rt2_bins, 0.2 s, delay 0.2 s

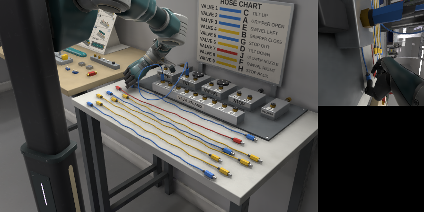R 483 70 8, -2 66 -75, -100 -4 -1, 10, tips 17 29 106, 18 65 107, 6 43 74, -10 40 66, -22 39 59. Base. Camera -656 -643 600, 79 39 -46, 43 -90 -2

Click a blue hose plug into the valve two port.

0 122 129 128 128 128 128 228 128 128 128 128 128 128 128 128 128 128 128 128 128 128 128 128 128 128
